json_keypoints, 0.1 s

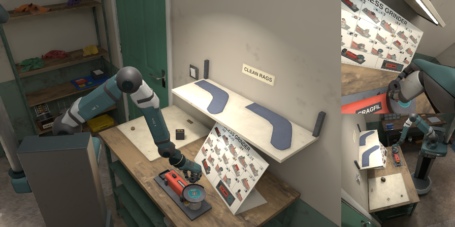R 48 -520 139, 14 -3 -99, -25 -97 0, 16, tips 15 24 125, 15 66 126, 6 45 62. Base. Camera -935 -356 1139, 84 -6 -54, -8 -100 -2
{"arm": {"points": [31.5, -515.6, 257.6, 52.2, -502.3, 138.8, 43.2, -537.3, 138.8], "thumb": [14.9, 24.3, 124.7], "index": [14.9, 66.0, 125.5], "middle": [6.2, 44.9, 62.4]}, "base": [0.0, 0.0, 0.000]}

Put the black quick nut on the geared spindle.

{"arm": {"points": [-0.8, -514.2, 263.4, 18.8, -510.6, 144.6, 12.2, -530.4, 144.7], "thumb": [15.3, 33.9, 122.9], "index": [16.3, 56.7, 123.6], "middle": [6.2, 44.9, 62.3]}}
